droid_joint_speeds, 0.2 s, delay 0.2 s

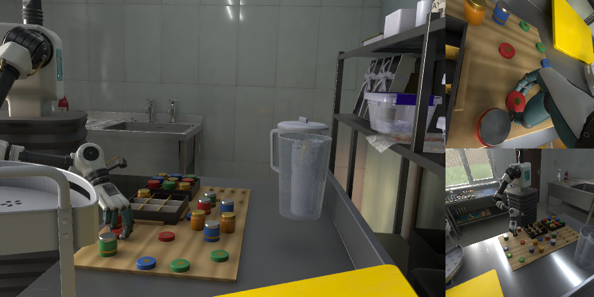R joints -28 32 110 -7 -63 70, 293 -436 827, 0 0 -100, 67 -74 0, 39, tips 15 18 124, 24 72 125, 7 72 125, -10 41 57, -22 41 52. Torso joints 437. Base. Camera 370 -1476 1253, 20 96 -18, 98 -19 3

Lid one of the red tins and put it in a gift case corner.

[-0.15, 0.37, 0.38, 0.21, -0.28, 0.23, 0.74, 0.000, 0.000, 0.000, 0.000, 0.000, 0.000, 0.000, 0.000, 0.000, 0.000, 0.000, 0.000, 0.000, 0.000, 0.000, 0.000, 0.000, 0.000, 0.00]
